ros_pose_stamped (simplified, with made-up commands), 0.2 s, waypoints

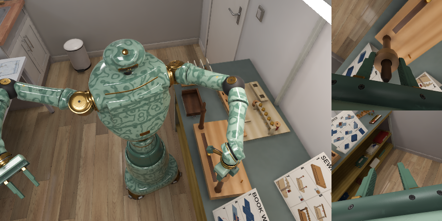R 363 -495 393, 77 36 -53, 42 -91 0, 46. L 562 227 237, 1 -1 -100, -27 96 -1, 47. Base. Camera 821 -115 1173, -58 21 -79, 40 92 -4
right_pose: {position: {x: 0.3631, y: -0.4947, z: 0.3928}, orientation: {x: -0.855, y: -0.188, z: -0.472, w: 0.106}}
right_gripper: {position: 0.0464}
left_pose: {position: {x: 0.5623, y: 0.2273, z: 0.2369}, orientation: {x: -0.135, y: 0.991, z: -0.005, w: 0.006}}
left_gripper: {position: 0.0469}
base: {forward: 0.0000, left: 0.0000, turn_left: 0.000}

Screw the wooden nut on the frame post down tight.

right_pose: {position: {x: 0.3635, y: -0.4947, z: 0.3926}, orientation: {x: -0.855, y: -0.188, z: -0.472, w: 0.106}}
left_pose: {position: {x: 0.5634, y: 0.2265, z: 0.2356}, orientation: {x: -0.135, y: 0.991, z: -0.018, w: 0.011}}
left_gripper: {position: 0.0655}
base: {forward: -0.0001, left: 0.0000, turn_left: 0.000}
